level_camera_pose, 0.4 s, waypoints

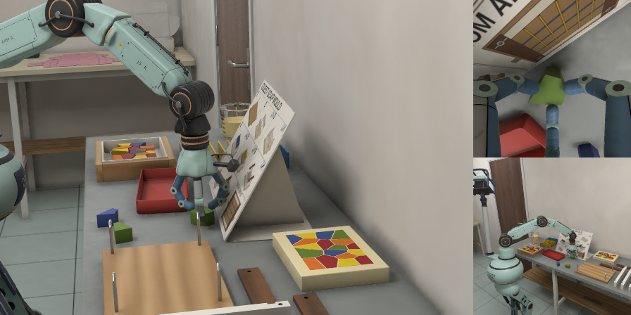R -96 558 1620, 3 100 3, -85 4 -52, 34, tips 0 -27 133, 22 12 133, -21 12 132. Base. Camera 586, -1 26 97, 100 3 0
R476640655503600503415504448034t500500500i500500500m500500500 B500500500

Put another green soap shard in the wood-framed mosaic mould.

R475625656503600503416504447019t500506497i491496496m506494496
